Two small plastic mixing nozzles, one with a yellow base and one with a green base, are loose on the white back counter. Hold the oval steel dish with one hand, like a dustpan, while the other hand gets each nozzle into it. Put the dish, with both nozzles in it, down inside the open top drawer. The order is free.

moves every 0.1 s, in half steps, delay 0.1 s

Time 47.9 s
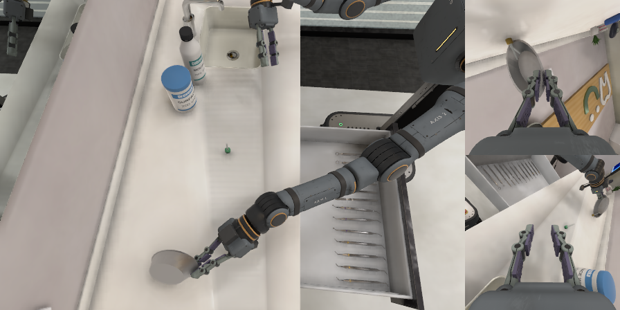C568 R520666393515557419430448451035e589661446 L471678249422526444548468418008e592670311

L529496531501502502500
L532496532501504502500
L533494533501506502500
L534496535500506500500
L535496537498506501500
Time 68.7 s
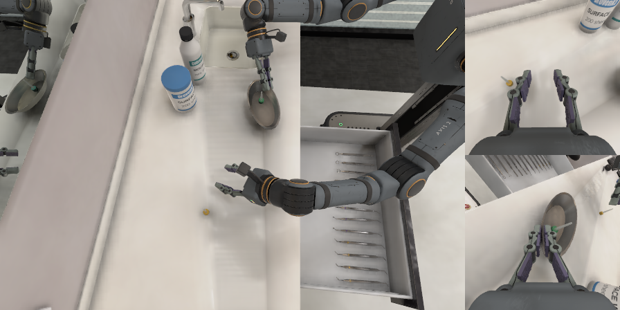C568 R520690387521559422432451445005e589662443 L485681300427560533541499591045e601674302

L454534401496462500500
L456550431497472499500
L463562464498482501500
L470564490
L481554503
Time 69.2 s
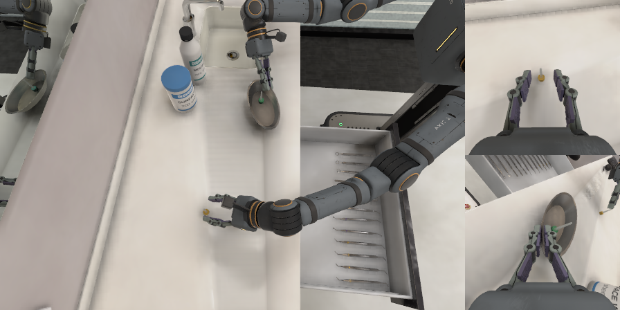C568 R520690387521559422432451445005e589662444 L476691285422560519523499597045e595669306

L488538507
hold
hold
L502500503
hold
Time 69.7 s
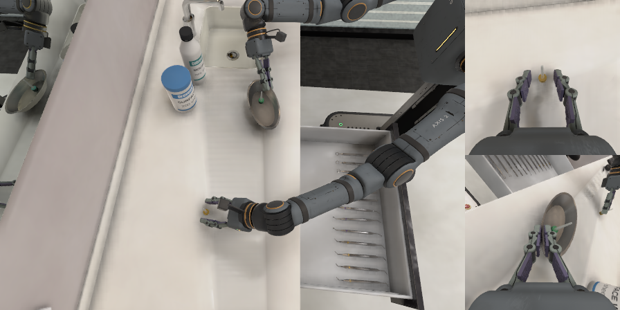C568 R520690387521559422432451445005e589662444 L474697285422560518522500597045e593669308

hold
hold
L502502503
L499506506
L496510505498500501500
L496510505
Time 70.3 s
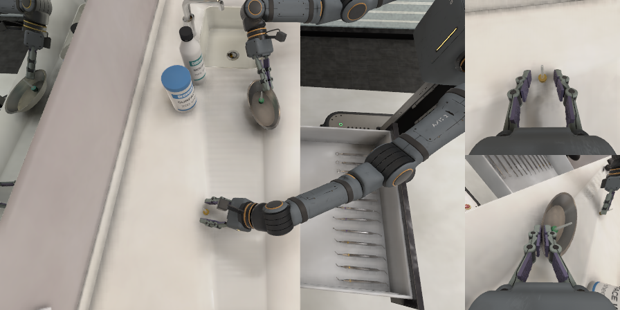C568 R520690387521559422432451445005e589662444 L473698286422560518522500597045e592668309

L498506504
hold
hold
L504498502500500500470
hold
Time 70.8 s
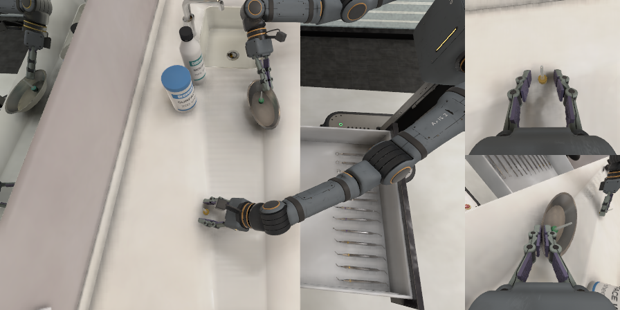C568 R520690387521559422432451445005e589662443 L472699286422560518522500597045e591668310

hold
L505496504
hold
hold
L506494501
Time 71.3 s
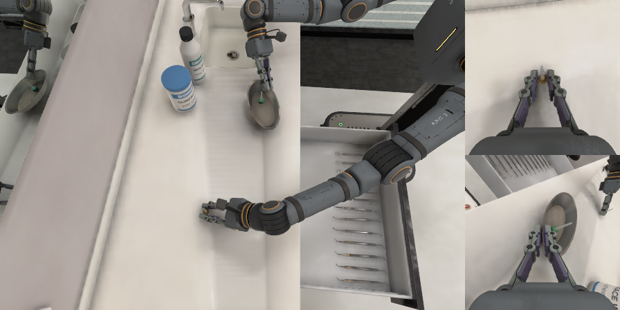C568 R520690387521559422432451445005e589662443 L472700286422560518522500597018e591668310

L506482501
L504466502500498500496
L504456502
L504456502
L506468501
